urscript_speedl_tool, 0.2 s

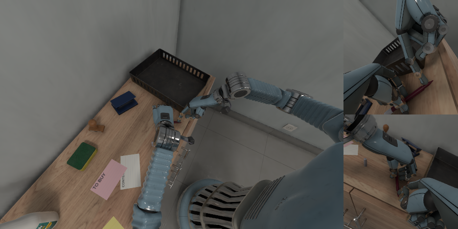R 141 603 321, 21 88 -42, -82 39 42, 0, tips 34 119 86, 32 167 127, 6 63 69, -9 58 62, -21 57 56. L 6 631 336, -9 100 0, 3 0 -100, 15, tips 16 -73 127, 25 -104 127, 6 -105 127, -11 -106 122, -28 -108 106. Camera 1448, 5 86 51, 100 -6 0

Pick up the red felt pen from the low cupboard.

speedl(in_tool([0.000, 0.000, 0.000, 0.00, 0.00, 0.00]), a=5) # right
rq_move(255) # right
set_thumb([0.000, 0.000, 0.000]) # right
set_index([0.000, 0.000, 0.000]) # right
set_middle([0.000, 0.000, 0.000]) # right
set_ring([0.000, 0.000, 0.000]) # right
set_little([0.000, 0.000, 0.000]) # right
speedl(in_tool([0.000, 0.000, 0.000, 0.00, 0.00, 0.00]), a=5) # left
rq_move(233) # left
set_thumb([0.000, 0.000, 0.000]) # left
set_index([-0.001, 0.016, 0.000]) # left
set_middle([0.000, 0.016, 0.000]) # left
set_ring([0.000, 0.016, 0.000]) # left
set_little([0.000, 0.016, 0.000]) # left
